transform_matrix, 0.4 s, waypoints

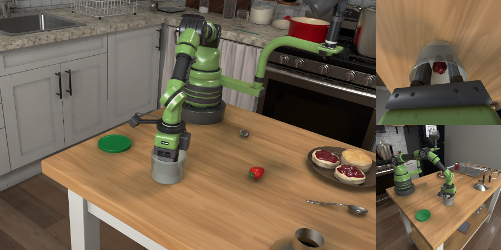R 380 158 34, 0 0 -100, -92 -38 0, 36. Camera 1044 639 547, -75 -49 -44, -58 81 9
matrix: 0.381 -0.925 0.001 0.380 -0.925 -0.381 -0.002 0.158 0.002 0.000 -1.000 0.034; gripper: 0.036

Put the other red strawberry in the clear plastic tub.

matrix: 0.437 -0.899 -0.029 0.368 -0.897 -0.438 0.055 0.184 -0.062 0.002 -0.998 0.100
